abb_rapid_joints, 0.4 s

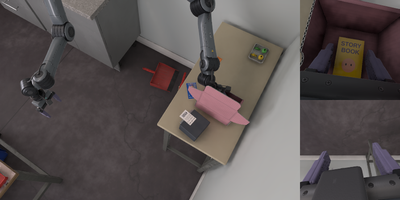R joints 23 -5 17 76 51 -91 50, 538 -338 851, 16 16 -98, -89 45 -7, 94. L joints 31 48 -47 58 -20 -45 -75, 577 594 821, 40 50 -77, 78 -63 0, 68. Torso joints 515. Base. Camera 1009 214 2040, -37 -1 -93, 6 100 -4
T_ROB_R: MoveAbsJ [22.7,-4.6,17.1,76.2,51.3,-90.7,50.1], vmax, fine, tool0;
T_ROB_R: g_MoveTo 94.0;
T_ROB_L: MoveAbsJ [30.9,48.3,-47.5,58.4,-20.3,-44.8,-75.1], vmax, fine, tool0;
T_ROB_L: g_MoveTo 68.3;
Set_torso [515.0];
Set_base [0.0,0.0,0.0];

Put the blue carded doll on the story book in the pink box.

T_ROB_R: MoveAbsJ [22.6,-4.5,17.1,76.3,51.3,-90.8,50.1], vmax, fine, tool0;
T_ROB_L: MoveAbsJ [24.3,58.5,-38.3,79.3,-33.6,-51.5,-66.2], vmax, fine, tool0;
T_ROB_L: g_MoveTo 64.3;
